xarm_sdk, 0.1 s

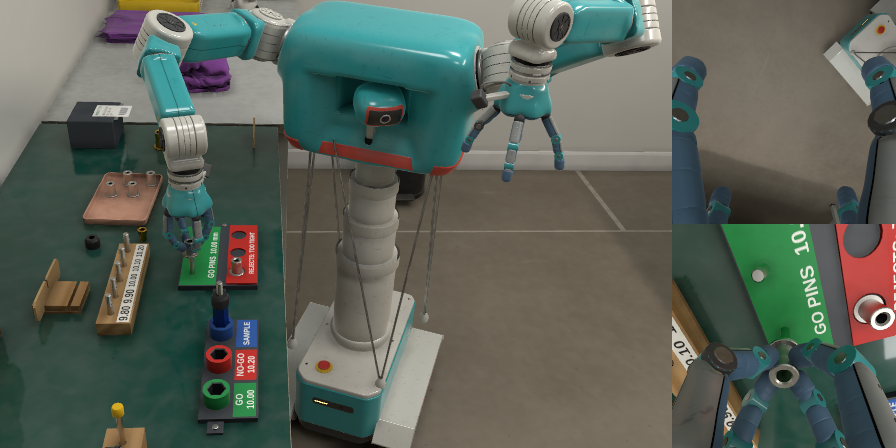R 584 -199 80, 0 0 -100, 63 77 0, 14, tips 0 -14 122, 14 0 122, 0 13 122, -13 0 122. L 479 328 321, 0 0 -100, 0 -100 0, 126, tips 0 73 123, 73 0 123, 0 -73 123, -73 0 123. Base. Camera 1538 348 820, -81 -23 -54, -31 95 5
right.set_servo_cartesian([583.9, -198.7, 79.6, -179.9, 0.2, 140.8])
right.set_gripper_position(92)
right.move_thumb(0.0, -14.0, 121.9)
right.move_index(13.9, 0.0, 122.3)
right.move_middle(0.0, 13.1, 122.2)
right.move_ring(-13.1, 0.0, 122.5)
left.set_servo_cartesian([479.0, 327.5, 320.9, -180.0, 0.1, 0.0])
left.set_gripper_position(850)
left.move_thumb(0.0, 72.7, 123.1)
left.move_index(72.8, 0.0, 123.1)
left.move_middle(0.0, -72.8, 123.1)
left.move_ring(-72.8, 0.0, 123.1)
base.move(0.0, 0.0, 0.0)

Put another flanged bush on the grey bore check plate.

right.set_servo_cartesian([583.3, -198.7, 72.1, -179.9, 0.3, 140.8])
right.set_gripper_position(0)
right.move_thumb(0.0, 0.2, 113.4)
right.move_index(-9.0, -1.0, 107.5)
right.move_middle(1.0, -8.0, 109.2)
right.move_ring(8.9, -1.0, 108.4)
left.set_servo_cartesian([478.9, 327.6, 321.0, -180.0, 0.1, 0.0])
